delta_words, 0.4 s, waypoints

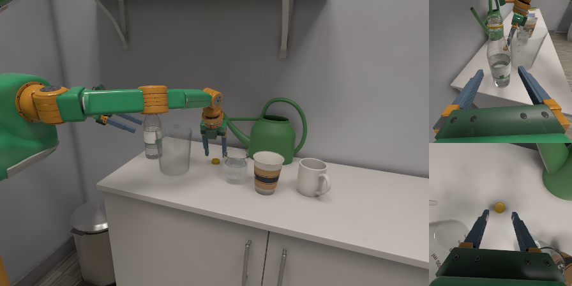R 17 394 872, 9 94 32, 98 -2 -21, 52. L -277 319 927, 93 38 -2, -2 0 -100, 80. Camera 442, 1 38 93, 100 -3 0

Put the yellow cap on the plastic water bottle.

R right 2 down 29 away 13 tipaway 1 L right 50 down 30 away 1 tipaway 0
